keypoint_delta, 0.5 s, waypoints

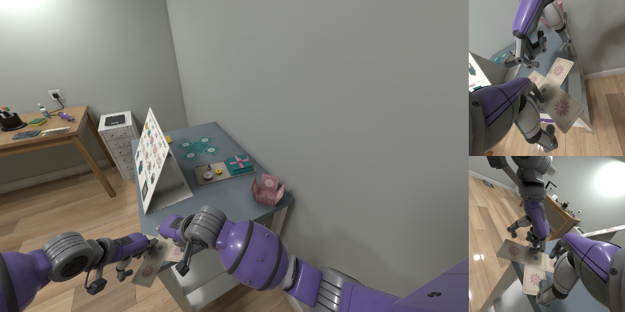R -180 520 253, -13 99 7, -87 -14 48, 32, tips 16 14 109, 15 80 110, 6 44 75, -10 40 66. L -283 571 219, -6 99 -10, -50 -11 -86, 33, tips 16 -13 109, 15 -79 110, 6 -43 74, -10 -41 66. Base. Camera 575, 0 60 80, 100 0 0

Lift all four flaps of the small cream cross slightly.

R477509578523493460536510494t500499500i500500500m500500500r500500500 L501504500496499494500501501t500501501i499494502m500501500r500500500 B500500500
